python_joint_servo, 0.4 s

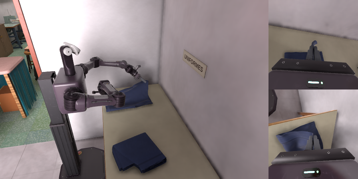R joints 81 -4 -97 107 -52 -29 11, 285 247 111, 14 58 -80, 0 81 59, 4. L joints 74 67 -78 85 -35 2 -76, 689 339 186, 73 -33 -60, -16 -94 31, 4. Torso joints 711. Base. Camera 301 -1173 1033, 15 84 -52, 98 -19 -1
right.servo_j([1.407, -0.068, -1.693, 1.865, -0.909, -0.512, 0.200])
right.gripper.move(0.004)
left.servo_j([1.290, 1.169, -1.354, 1.485, -0.603, 0.031, -1.331])
left.gripper.move(0.004)
torso.move(0.711)
base.move(0.000, 0.000, 0.000)

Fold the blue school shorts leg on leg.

right.servo_j([1.374, -0.139, -1.734, 1.763, -0.881, -0.514, 0.164])
right.gripper.move(0.005)
left.servo_j([1.189, 1.163, -1.370, 1.363, -0.481, 0.158, -1.380])
left.gripper.move(0.005)
